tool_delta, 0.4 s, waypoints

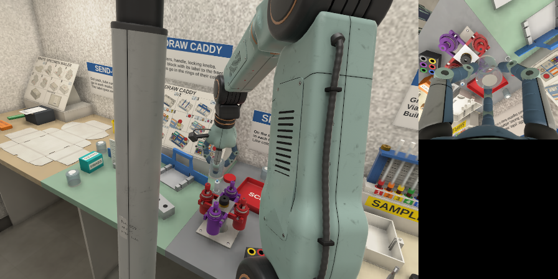R 58 396 628, -3 99 13, 17 -12 98, 41, tips 0 -28 146, 25 14 146, -25 14 146. Base. Camera 1474, 4 44 90, 100 -8 0

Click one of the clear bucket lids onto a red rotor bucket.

R523476509502501500485t500520492i476486487m526487487 B500500500
